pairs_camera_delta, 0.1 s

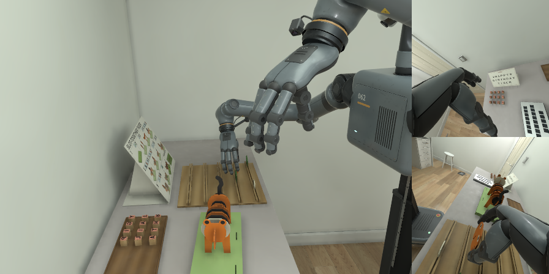R 124 110 1326, 24 91 32, -20 37 -91, 77, tips 17 5 123, 27 87 125, 6 112 123, -18 106 119. L 122 -9 506, 5 94 34, 83 -23 51, 96, tips 17 13 122, 29 -106 123, 6 -107 125, -18 -107 121. Base. Camera 701, -4 -94 -34

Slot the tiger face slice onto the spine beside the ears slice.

R: position x=-8 y=-46 z=-30 rotation rx=+0.4 ry=+8.0 rz=+2.9 grip=-2 thumb thumb_x=+1 thumb_y=+2 thumb_z=+0 index index_x=+0 index_y=-2 index_z=+0 middle middle_x=+0 middle_y=+1 middle_z=+0 ring ring_x=+0 ring_y=+1 ring_z=+0 | L: position x=+0 y=+0 z=+0 | base forward=+0 left=+0 turn_left=+0.0
